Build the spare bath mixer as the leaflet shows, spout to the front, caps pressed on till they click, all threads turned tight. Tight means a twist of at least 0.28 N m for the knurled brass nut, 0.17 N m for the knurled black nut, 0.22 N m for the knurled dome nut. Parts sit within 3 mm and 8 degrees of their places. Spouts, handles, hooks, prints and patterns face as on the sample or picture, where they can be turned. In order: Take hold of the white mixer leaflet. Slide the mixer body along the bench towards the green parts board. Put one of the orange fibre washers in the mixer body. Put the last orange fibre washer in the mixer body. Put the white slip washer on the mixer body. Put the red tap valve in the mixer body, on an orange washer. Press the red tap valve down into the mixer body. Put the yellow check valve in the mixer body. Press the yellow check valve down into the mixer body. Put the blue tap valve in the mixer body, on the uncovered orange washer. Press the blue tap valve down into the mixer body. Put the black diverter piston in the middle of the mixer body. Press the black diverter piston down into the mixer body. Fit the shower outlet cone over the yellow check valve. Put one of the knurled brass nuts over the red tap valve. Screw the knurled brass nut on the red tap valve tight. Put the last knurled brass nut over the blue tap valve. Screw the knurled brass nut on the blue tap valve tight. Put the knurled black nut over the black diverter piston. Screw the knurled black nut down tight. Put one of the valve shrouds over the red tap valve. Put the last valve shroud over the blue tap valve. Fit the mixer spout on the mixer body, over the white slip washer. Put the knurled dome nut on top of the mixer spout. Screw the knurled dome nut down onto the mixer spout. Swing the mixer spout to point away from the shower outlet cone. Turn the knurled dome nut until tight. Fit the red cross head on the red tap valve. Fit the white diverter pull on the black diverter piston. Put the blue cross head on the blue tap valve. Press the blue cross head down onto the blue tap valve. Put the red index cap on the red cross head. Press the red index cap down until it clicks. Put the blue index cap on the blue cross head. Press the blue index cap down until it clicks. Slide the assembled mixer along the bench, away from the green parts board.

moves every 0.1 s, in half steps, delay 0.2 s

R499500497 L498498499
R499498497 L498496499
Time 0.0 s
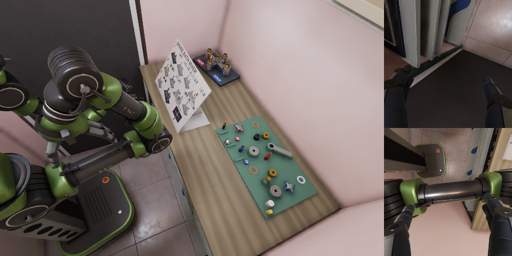C555 R436615307500600500582500558126t500425646i512574647m488574647e476639335 L412764478527588539424545452126t500575645i512426647m488426647e357719397

R499492497e500496500 L498490499e502492501
R499482497e500486500 L500482500e502482501
R496472498e500474500 L501470498e502470501
R496462498e500466500 L501462498e502460501
R496454498e500456500 L499452497e502452501
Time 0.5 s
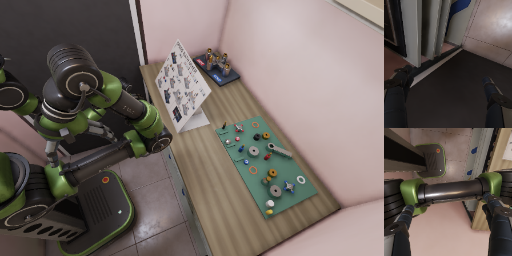C555 R437614307500600500582500558126t500425646i512574647m488574647e476638335 L412762478527588539424545452126t500575645i512426647m488426647e357718397

R499444497e500448500 L498444499e501446503
R499436497e500440500 L498434499e501444503
R499432497e500436500 L498432499e503444503
R499438497e500442500 L500436500e503444503
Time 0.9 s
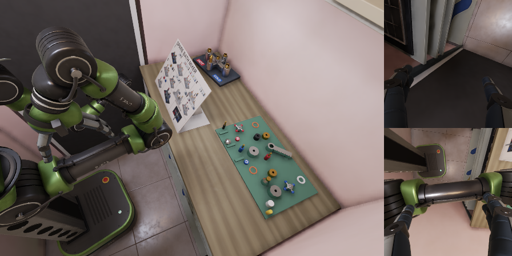C555 R436606307500600500582500558126t500425646i512574647m488574647e476631335 L412754478527588539424545452126t500575645i512426647m488426647e357711397

R499444497e500448500 L500442500e501444503
R499444497e500448500 L499442497e501444503
R499446497e500450500 L499446497e502444501
R499444497e500448500 L499444497e502444501
